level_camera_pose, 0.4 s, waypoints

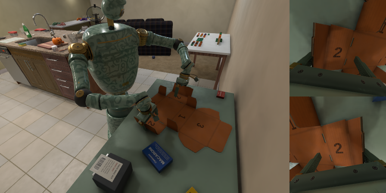R 6 605 561, 19 95 24, -62 30 -73, 110. L 229 605 823, -21 95 -24, -62 -32 -72, 110. Base. Camera 638, -3 60 80, 100 5 0
R501651390519595524438530427110 L557651456479595476438468428110 B500500500

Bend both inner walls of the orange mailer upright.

hold
